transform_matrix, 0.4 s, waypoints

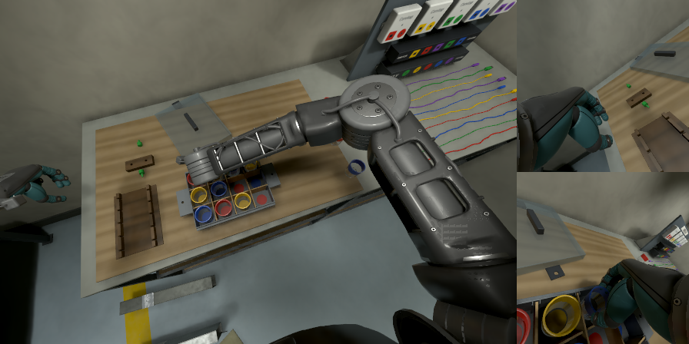R 524 -31 87, -1 -1 -100, 70 -71 1, 44, tips 15 17 124, 24 76 125, 6 76 125, -10 43 56. L 546 420 199, 0 0 -100, -100 1 0, 27, tips 15 -26 124, 23 -68 125, 6 -68 125, -10 -40 66. Base. Camera 216 -20 693, 38 -14 -91, -33 -94 0
right matrix: 0.714 0.700 -0.008 0.524 0.699 -0.714 -0.015 -0.031 -0.016 0.005 -1.000 0.087; gripper: 0.044; thumb: 0.015 0.017 0.124; index: 0.024 0.076 0.125; middle: 0.006 0.076 0.125; ring: -0.010 0.043 0.056
left matrix: -0.008 -1.000 -0.004 0.546 -1.000 0.008 0.000 0.420 0.000 0.004 -1.000 0.199; gripper: 0.027; thumb: 0.015 -0.026 0.124; index: 0.023 -0.068 0.125; middle: 0.006 -0.068 0.125; ring: -0.010 -0.040 0.066
base: 0.000 0.000 0.000

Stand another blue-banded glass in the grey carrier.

right matrix: 0.715 0.699 -0.006 0.525 0.699 -0.715 -0.014 -0.032 -0.014 0.006 -1.000 0.078; gripper: 0.050; thumb: 0.015 0.013 0.124; index: 0.024 0.079 0.126; middle: 0.006 0.079 0.126
left matrix: -0.008 -1.000 -0.002 0.546 -1.000 0.008 0.000 0.420 0.000 0.002 -1.000 0.200; thumb: 0.015 -0.025 0.124
